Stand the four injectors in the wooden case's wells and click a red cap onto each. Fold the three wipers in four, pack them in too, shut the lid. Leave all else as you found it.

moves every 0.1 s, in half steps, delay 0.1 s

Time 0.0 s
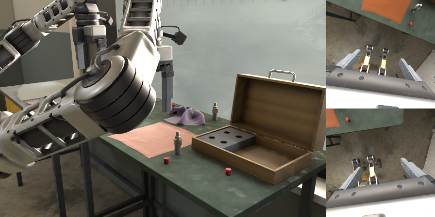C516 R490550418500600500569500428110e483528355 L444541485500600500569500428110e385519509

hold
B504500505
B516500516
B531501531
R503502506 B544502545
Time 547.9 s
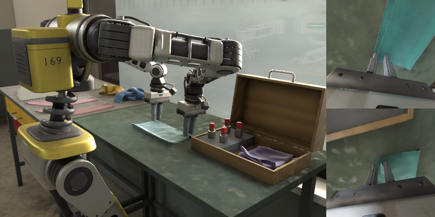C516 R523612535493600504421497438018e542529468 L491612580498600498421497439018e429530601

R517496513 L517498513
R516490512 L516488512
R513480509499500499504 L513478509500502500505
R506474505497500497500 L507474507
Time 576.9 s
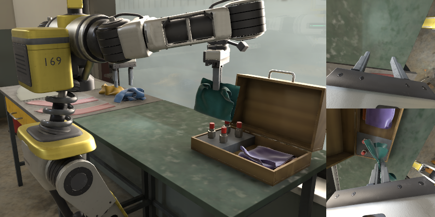C516 R545561500501600501451502413005e543505428 L454576588500600500417500444059e384513605

R561500461504522496500
R564502458504522496500
R566502458504522496500
R566500458505522494500
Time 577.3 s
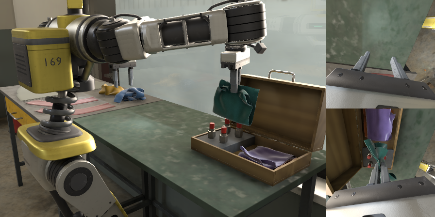C516 R561561490505600505436507423005e540507419 L454575588500600500417500444059e384513605

R565500459505522494500
R565502459505522494500
R562508465506522497500
R557516471506520497500
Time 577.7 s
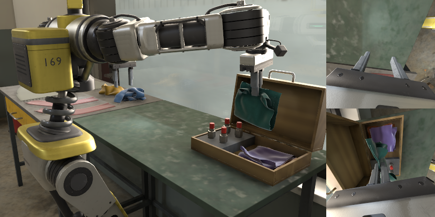C516 R573562483509599508426511434005e538509413 L454575588500600500417500444059e384513605

R552528482508514491500
R546538494509508487500
R540550507511504485500
R535558516512502484500
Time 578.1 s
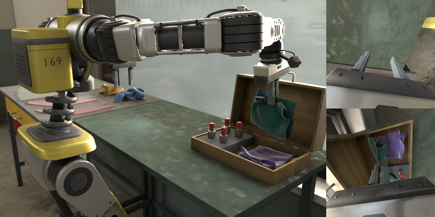C516 R583570481517598513423521440005e538512412 L454575588500600500417500444059e384513605

R528554517511500485500e500508500
R520546516511500488500
R515534514508500491500
R509528508504500493500
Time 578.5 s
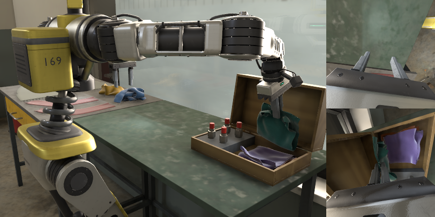C516 R589581484526594520425533442005e538515412 L454576588500600500417500444059e384513605

R504518504
R499516501501500499500
R499516499504500498500
R496522496
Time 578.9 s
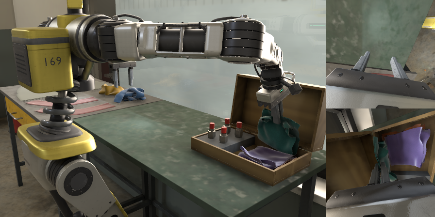C516 R589584484528594521426535443005e538516412 L454576588500600500417500444059e384513605

R490524490501500499500
R485524489
R483522487501500499500
R483522487501500499500
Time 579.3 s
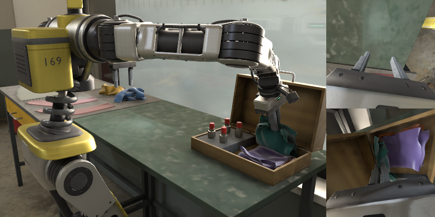C516 R586590482528593522426536443005e537518410 L454576588500600500417500444059e384513605

R483522487501500499500
R481524485
R481524485501500499500
R481522485
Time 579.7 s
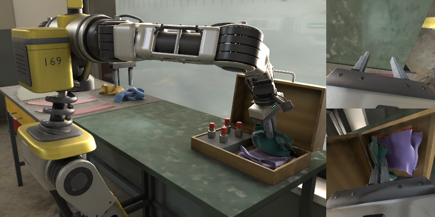C516 R582595479529593523427537443005e535519406 L454576588500600500417500444059e384513605

R481520485501500499500
R481520485
R480520484501500499500
R480520484503500497500
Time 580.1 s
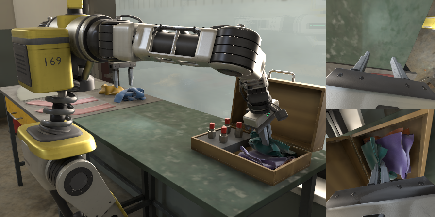C516 R578599476530592524427538444005e533520403 L454576588500600500417500444059e384513605

R480518484
R481518485503500497500
R484516485
R485512489503500497500
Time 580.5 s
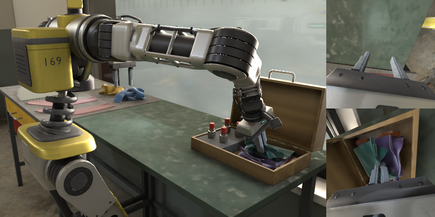C516 R573603473532591525428541444005e530521400 L454576588500600500417500444059e384513605

R491508495
hold
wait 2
R499502499
R496504496
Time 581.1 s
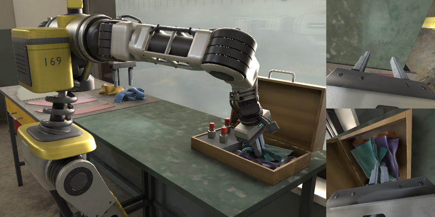C516 R572604472533591526428542445005e529521399 L454576588500600500417500444059e384513605

R496504496
hold
hold
R500504500497500503514
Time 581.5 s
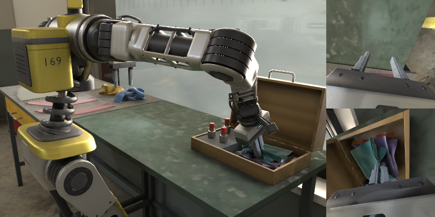C516 R572605471533591526428542445005e529521398 L454576588500600500417500444059e384513605

R500504500495500506509
R500502500491500513500
R500498497485500519500
R494498495482500522500
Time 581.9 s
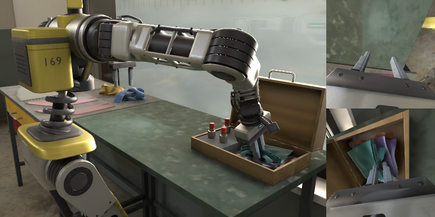C516 R572605471526594521425533443014e532521402 L454576588500600500417500444059e384513605

R487502491481500523500
R484504488481500523500
R484502488484500520500e515492522
R484500488489500512500
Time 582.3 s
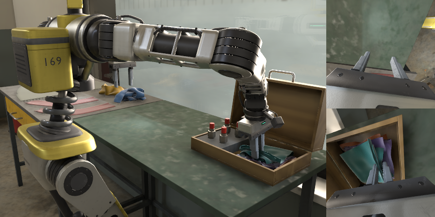C516 R569606469509599508421512439014e535520407 L454576588500600500417500444059e384513605

R485496489496500504500
R484488488
R488480489500502500503
R491476492499500501500
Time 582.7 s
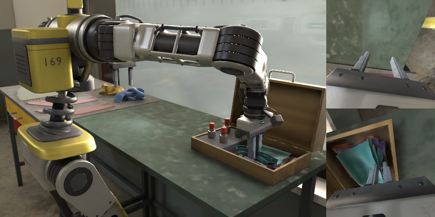C516 R566604467506600504421507439014e534519404 L454575588500600500417500444059e384513605

R493474496497500503505
R493466499496500504500
R494458500495500506503
R495452506
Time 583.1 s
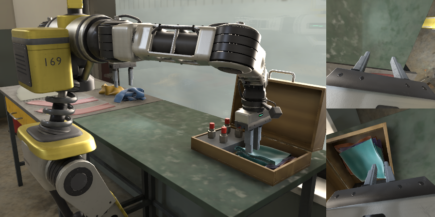C516 R564597466503600502421504439025e533518403 L454576588500600500417500444059e384513605

R498448514500500500500
R499448524503500497500
R503450530505500494500
R501458528505500494500
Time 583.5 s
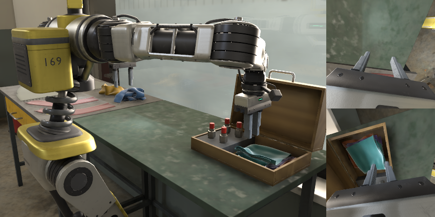C516 R563586470504600503421505439024e533516403 L454576588500600500417500444059e384513605

R501466523505500494505
R502474518504500496500
R502480513503500497496
hold
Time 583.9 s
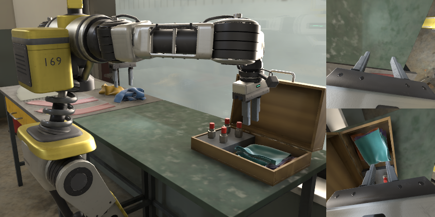C516 R564579474508599506421510439029e533515404 L454576588500600500417500444059e384513605

R500498503
hold
hold
hold
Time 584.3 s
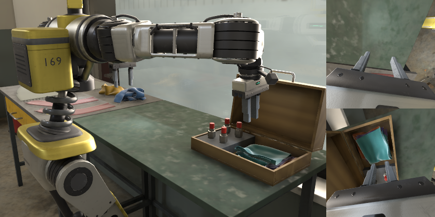C516 R564578475508599507421511439026e534515404 L454576588500600500417500444059e384513605

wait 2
R505488507501500499500
R513476515503500494500
R521462525504500493500
R525452532505500494500
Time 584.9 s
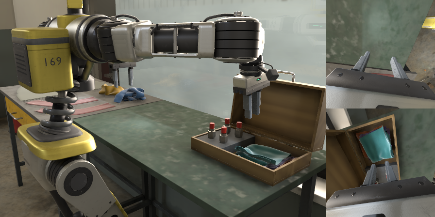C516 R567573478511599508422514440026e535514406 L454576588500600500417500444059e384513605

R530442536507500493500e511478521
R534436540508500488500
R534434543508500488500
R534436543507500490500
